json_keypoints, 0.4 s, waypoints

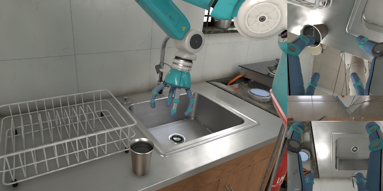R 417 41 598, 0 0 -100, 0 100 0, 126, tips 0 -73 123, 72 0 123, 0 72 123, -72 0 123. L 137 454 365, -23 12 -97, 94 27 -19, 93, tips 0 53 123, 53 0 123, 0 -53 123, -53 0 123. Camera -468 367 686, 87 25 -42, 30 -95 4
{"right": {"points": [417.6, 41.3, 717.9, 417.5, -31.7, 597.9, 417.4, 114.4, 597.9], "thumb": [0.0, -72.5, 123.2], "index": [72.4, 0.0, 123.3], "middle": [0.0, 72.4, 123.3], "ring": [-72.4, 0.0, 123.3]}, "left": {"points": [164.7, 439.5, 480.7, 190.7, 469.3, 354.1, 83.8, 439.1, 375.6], "thumb": [0.0, 53.3, 122.9], "index": [53.2, 0.0, 123.1], "middle": [0.0, -53.3, 123.1], "ring": [-53.3, 0.0, 123.0]}}

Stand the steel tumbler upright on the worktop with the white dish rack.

{"right": {"points": [417.7, 41.1, 717.8, 417.7, -31.9, 597.8, 417.6, 114.2, 597.9]}, "left": {"points": [166.4, 438.2, 482.0, 192.5, 467.8, 355.4, 85.6, 437.5, 376.9], "thumb": [0.0, 53.1, 122.9], "index": [53.2, 0.0, 123.0], "ring": [-53.2, 0.0, 123.0]}}
